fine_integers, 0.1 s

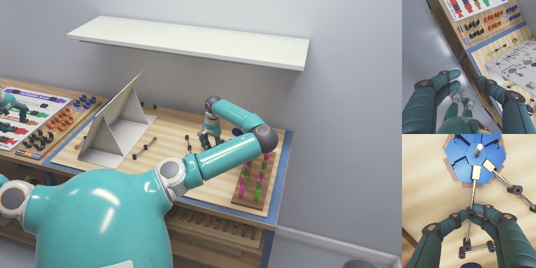R 416 -433 46, 4 3 -100, 79 61 5, 5, tips 0 -10 145, 12 14 146, -12 10 146. L 358 270 327, 41 0 -91, 46 -87 20, 30, tips 0 24 146, 12 -23 147, -12 -23 147. Base. Camera -671 -166 975, 78 -16 -60, -20 -98 0
41568,-43322,4627,13791,28025,715,549,0,-1045,14467,1151,1383,14622,-1152,1047,14642,35846,27019,32660,28697,7720,6115,3042,0,2429,14550,1152,-2323,14681,-1152,-2323,14680,0,0,0

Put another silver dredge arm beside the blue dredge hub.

41575,-43308,4128,13580,28105,949,0,0,952,13401,1151,-517,13722,-1151,-597,13876,35834,27011,32667,28696,7722,6116,3073,0,2454,14556,1151,-2303,14684,-1151,-2303,14683,-16,-25,-1
